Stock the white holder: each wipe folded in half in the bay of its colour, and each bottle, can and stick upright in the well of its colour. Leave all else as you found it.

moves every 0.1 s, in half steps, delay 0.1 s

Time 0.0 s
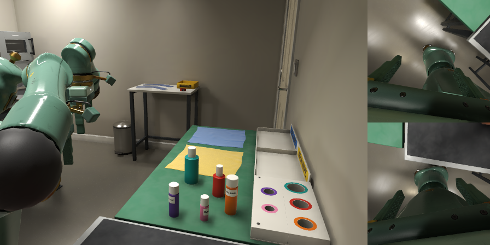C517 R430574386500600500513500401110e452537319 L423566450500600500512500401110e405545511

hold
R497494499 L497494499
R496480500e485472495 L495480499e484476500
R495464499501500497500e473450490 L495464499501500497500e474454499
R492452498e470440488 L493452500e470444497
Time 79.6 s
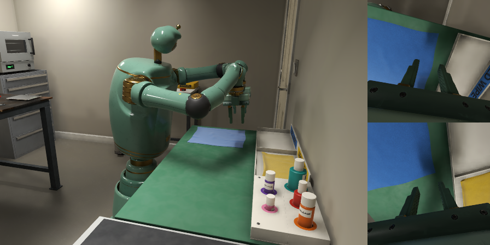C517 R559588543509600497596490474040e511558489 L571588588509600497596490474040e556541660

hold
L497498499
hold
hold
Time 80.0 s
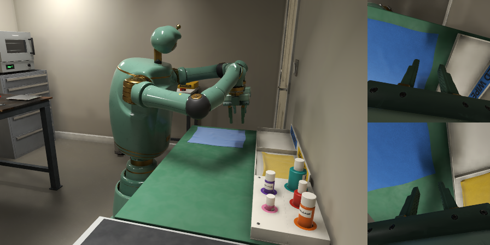C517 R559588542509600497596490474040e511558490 L571588588509600497596490474040e556541661

hold
R493506504 L493506504
R484516509501500502500 L484514509501500502500
R474528515502500503500 L473528518500500504500
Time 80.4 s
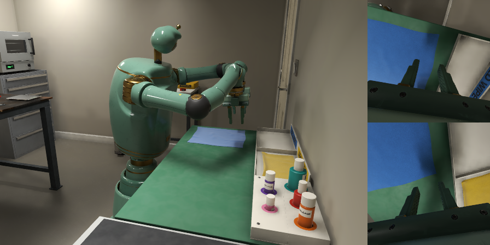C517 R558589543509600497596490474040e511558489 L570589588509600497596490474040e556542661

R462540522500500504500 L463540524501500506500
R453552527501500506500 L454552529501500506500
R448558530502500508500 L449558532501500506500
R448556530502500508500e493544504 L448556530504500507500
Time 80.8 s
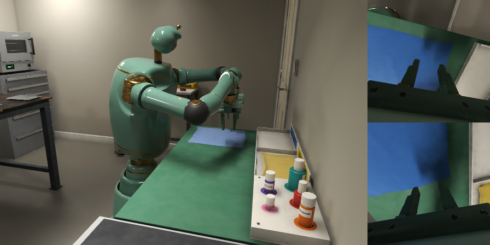C517 R549599548505600498596494473040e510563489 L562599594505600498596494474040e556547666

R453550527503500505500 L453550527504500507500
R462542522503500505500 L462540522501500506500
R471532517 L472530519500500504500
R479520512500498504500 L482520513
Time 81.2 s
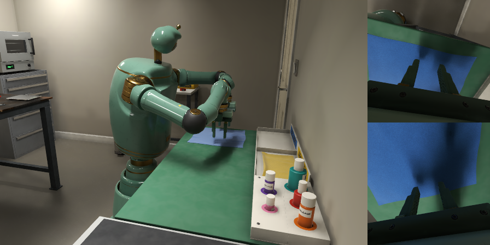C517 R540609553501600500596499473040e508572489 L553609599501600500597499474040e555554671

R490510506 L488510507501500502500
R495504503 L495504503
hold
hold
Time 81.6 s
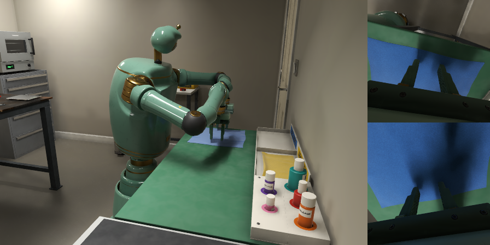C517 R538612555500600500597500474040e508574490 L551612601500600500597500474040e554556673

hold
R497502499 L495502499
R493508495 L489508497
R493512495500498500500 L489512497500498500500
R496512498 L494512497
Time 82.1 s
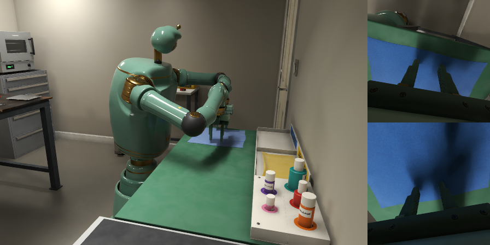C517 R537613554500600500597500474040e507574489 L549613600500600500597500474040e554557672

R498512501 L497512499
R498512501 L500512500
R498512501 L498512501
R499514498 L498512501
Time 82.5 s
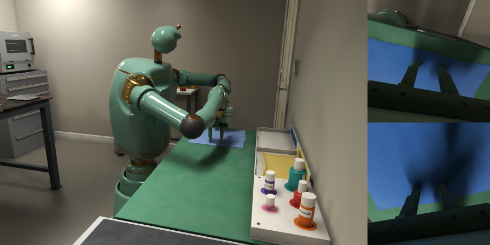C517 R537615554500600500597500475040e506577489 L549615600500600500597500475039e554559672

R499516498 L498516501
hold
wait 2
R500516500500500500490 L498516501500500500490
R500516500500500500490 L498516501500500500490
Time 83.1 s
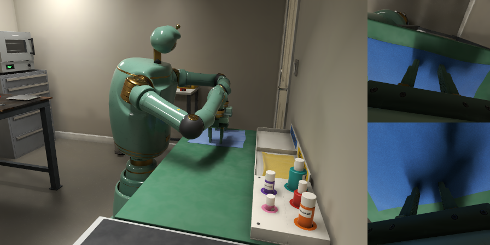C517 R537615554500600500597500475040e506577489 L549615600500600500597500475039e554559672

R501516497498500501490 L500516500500500500490
R501516497498500501490 L503516501500500500490
R503516498498502501490 L504516500500500500490
R503516498500502500490 L503516501500500500490
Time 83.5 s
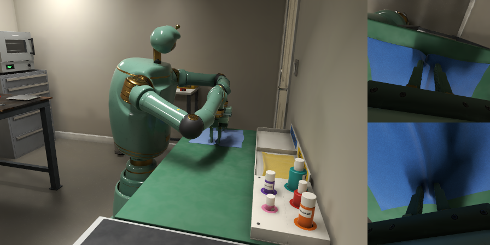C517 R536615554500600500597500475023e506577489 L548615600500600500597500475023e554559672

R503516498500500500492 L503516501498500501490
L504516500498500501492
hold
hold
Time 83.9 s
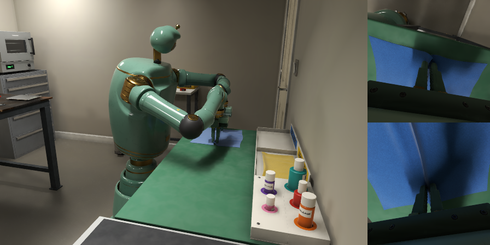C517 R536615554500600501597500475008e506577489 L549615600500600500597500475007e554559672

R502512496498500501497 L503512501
R502506496498500501507 L503506501
R501500497500500500495 L503502501
R502498499 L503500501
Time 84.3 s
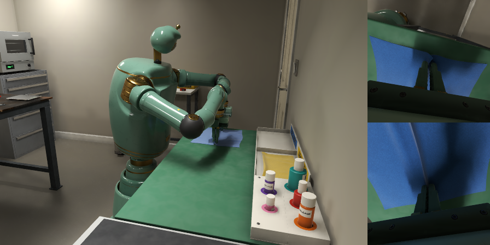C517 R537615554500600500597500475005e506577489 L549615600500600500597500475006e554559672

R500494500 L503496501
R500490500 L501490502500500500495
R499484498 L500484500
R499480498 L500480500
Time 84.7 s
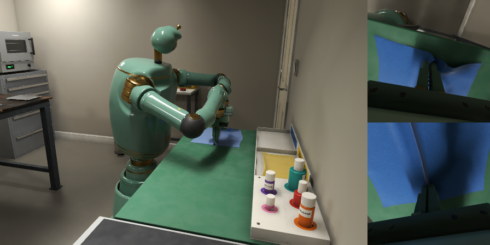C517 R537614554500600501597500475002e507576489 L549614600499600500597500475002e554558672

R500484500 L498484501
R498492501 L498492501
hold
R499500498
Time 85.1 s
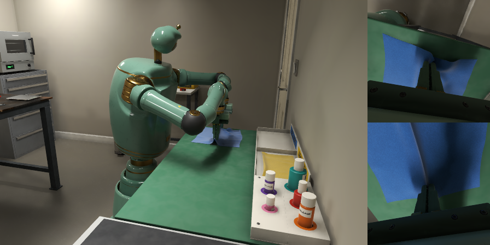C517 R537611554500600501597500475002e508573489 L549611600499600500597500475002e554556672

hold
hold
R500488500 L498488501
R500472500 L500472500502500499500
R504450500497502499500 L504450500501500497500
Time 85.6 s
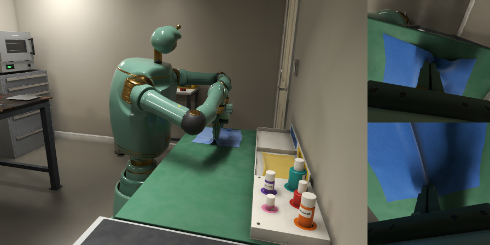C517 R537610554500600501597500475002e508572489 L549610600499600500597500475002e554556672

R511430498498502497500e515444503 L511430498500500496500
R521414497498500492500e514438504 L520414495499500491500
R533406493496500489500 L532406491499500487500
R549414488495500484500 L548414486497502483500
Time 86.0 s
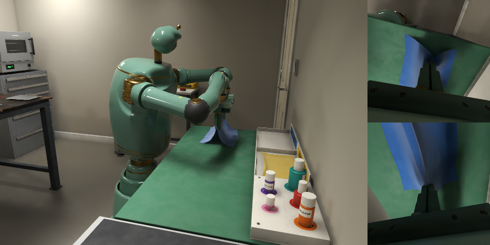C517 R540596553504600499597496474002e511560489 L552595599504600499597496475002e555547672

R562428483496500481500 L562426483495502480500
R576448476495500480500e508484514 L577448478495500480500
R587470475492500479500e513510518 L589470474494500478500
R599488470493500476500e516530523 L600486469493500476500
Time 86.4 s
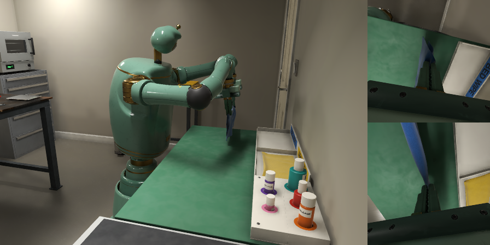C517 R553580550516599496595484475002e512549491 L565580596517599496595483475002e554536669

R605500469493500476500e516544528 L606498471494500478500
R608502467493500476500e515540530 L607502470494502478500
R607502465493500476500e515538533 L607504470493502476500
R607502465493500476500 L609502469493500476500
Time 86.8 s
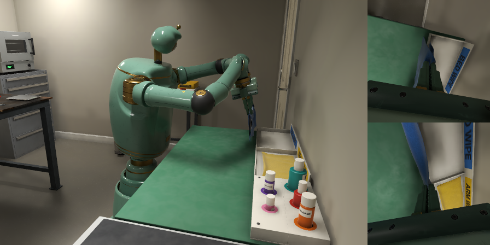C517 R576578543531595491592468476002e516556497 L588578589532595492591467475002e555536663

R607504465492502475500 L609502469495500475500
R607504465492502475500 L609504469495500475500
R605502466492500475500 L606502468493500476500
R596502470493500476500 L595502472494502478500
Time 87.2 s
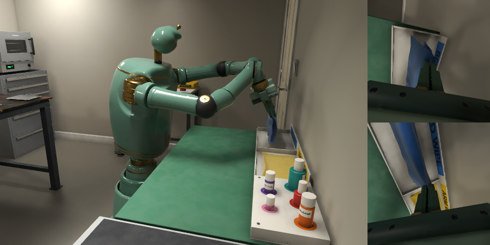C517 R600578536545588487585453477002e520562507 L612578582546588488585452477002e557539654

R579500473493500481500 L580502479496502481500
R556498481495500484500 L558500485496500486500
R534498487496500489500 L536500491497500490500
R515500494 L516500495499500494500
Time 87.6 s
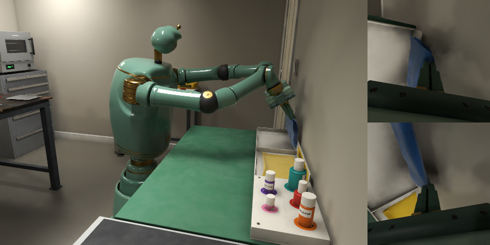C517 R617579531556581485578442478002e523558514 L630578576556581485578441478002e557543644

hold
R499500498 L499502503
hold
hold
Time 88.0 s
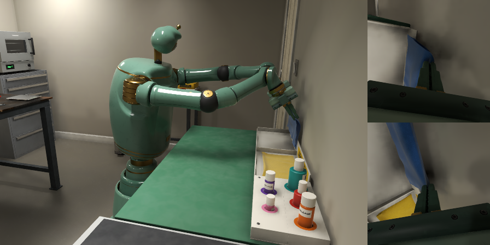C517 R619579530558580484577440479002e523558515 L632578576559579484576439478002e557543642

R499500498
hold
R497508499 L498508501
R496518500 L497518502500498500500
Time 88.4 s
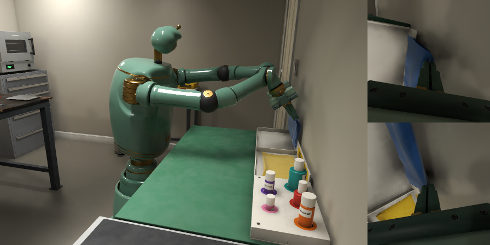C517 R620579530558580484577440479002e523558515 L632578576559579484576439478002e557544642

R489534502501500502500 L489534504501498502500
R478546506 L479548508500500504500
R464552509500500504500 L465554511500500504500e504532530
R452554514502500508500 L452554514501500506500
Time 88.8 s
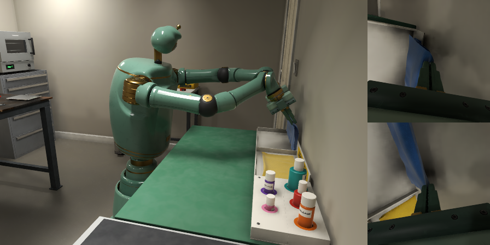C517 R617585531557580484577440479002e522563512 L629585576557580484578441479002e557547645

R446554515502502508500 L447554517502498508500
R444554514502502508500 L445554516503500510500
R444554514502500511500 L444554514503500510500
R445554516502500511500 L444552514502500508500
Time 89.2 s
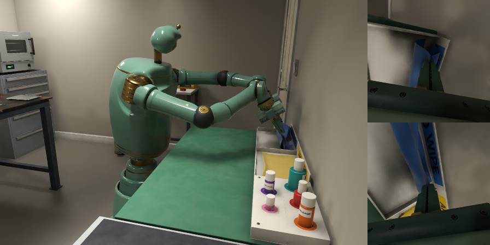C517 R606597534553583485580445477002e517574507 L619597579553583486580445478002e557552652

R445552516503500510500 L446550515502500508500
R448550514502500508500 L448548514503500510500
R462538510501500506500 L462536510
R474524506500500504500 L475524508500500504500
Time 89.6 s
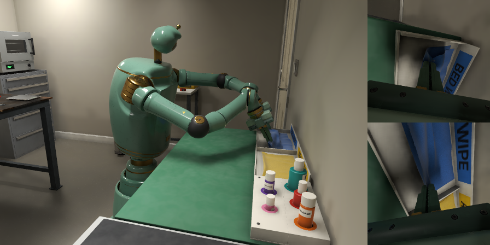C517 R595608537548587487583450477002e512582503 L607608583548587487584450477002e557557658

R484512505 L487512505
hold
hold
hold
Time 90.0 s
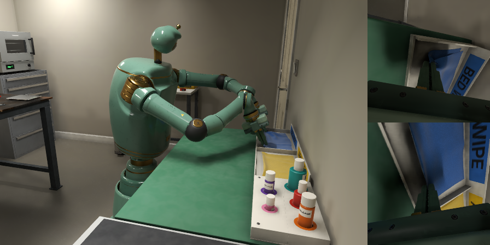C517 R592612538546588487584452477002e511584502 L604612583546588487585452477002e557558659

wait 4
L499500503
hold
hold
hold
R500498500500500500510 L498498501500500500510
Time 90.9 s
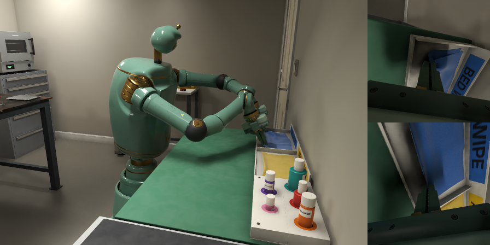C517 R592612538546588487584452477002e511584502 L604612584546588487585452477002e557558659

R500498500500500500505 L498498501500500500504
hold
R498498501500500500508 L499496498500500500509
R494488501500500500513 L495486499500500500514
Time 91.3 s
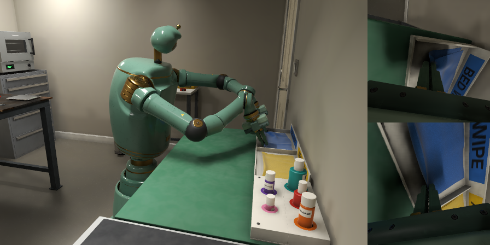C517 R592612538546588487585452477004e511584502 L604612584546588487585452477004e557558660

R488470503 L487468501
R476450507500500504506 L475450505502500503506
R461436513502500508500 L460436511502498508500
R447430517504500514513 L445432516504498514513
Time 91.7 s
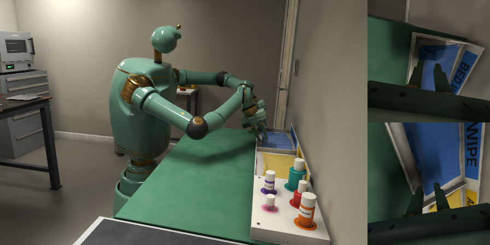C517 R588604539545589487585454477023e512582501 L600604584545589488585454477023e557554661

R432434519506502522500 L432436519506500522500
R424440521508502525513 L423440519508500525513
R421442523509500527500 L420442521509500527500
R421444523508500530512 L420444521508500530513
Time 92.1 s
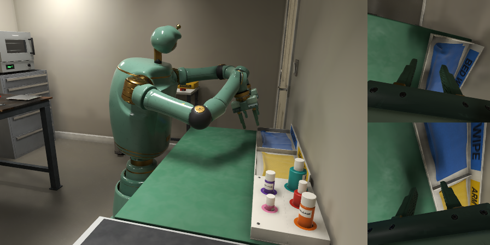C517 R573590543531595491591468475049e514570497 L585590588531595492591468475049e556544664

R421444523508500530500 L422444520507500528500
R431450521508500525505 L432452519507500524504e495474503
R451464515506500518500 L450466513506500518500
R472482507503500512500 L472482507504500511500
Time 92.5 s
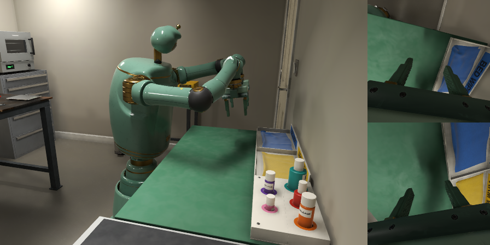C517 R558580548513599496596486474066e513552492 L570579593513599496596486474066e555536666

R488492503 L489492504
hold
hold
hold
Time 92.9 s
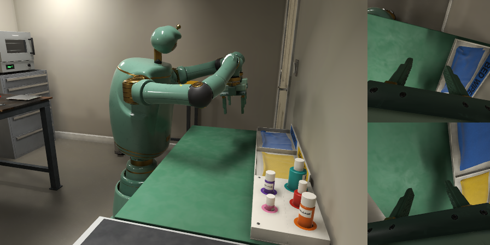C517 R555578548509600497596490474066e513548492 L568578593510599498596490474066e554535665

hold
hold
hold
hold
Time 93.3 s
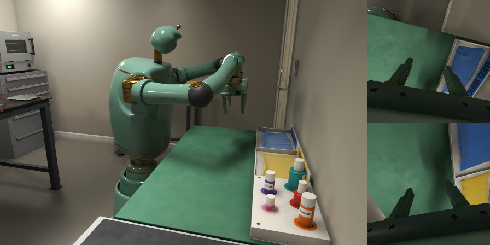C517 R555578548509600497596490474066e513548492 L568578593510599498596490474066e554535665

hold
hold
